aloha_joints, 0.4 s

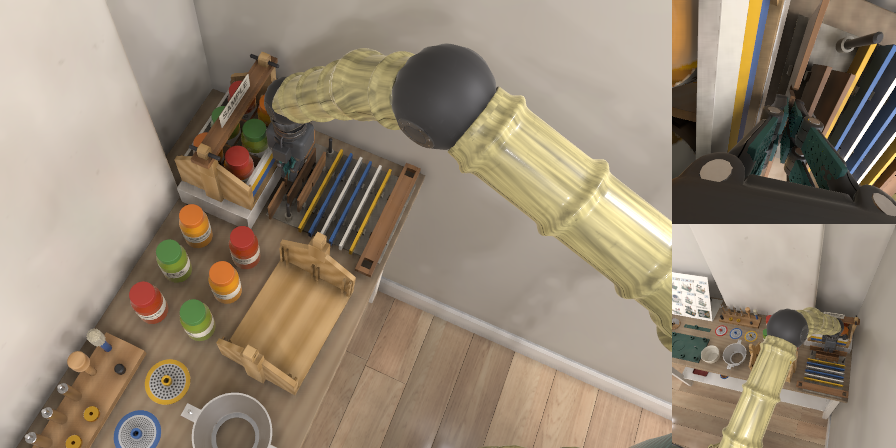R joints 110 5 -16 75 22 -38 59, 856 -423 842, 0 0 -100, -100 -4 0, 4. Torso joints 741. Camera 497 171 2003, 17 -40 -90, -89 -46 4
[1.920, 0.093, -0.284, 1.305, 0.382, -0.662, 1.037, 0.04, 0.741]

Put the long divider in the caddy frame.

[2.037, 0.044, -0.289, 1.420, 0.382, -0.669, 1.053, 0.00, 0.741]
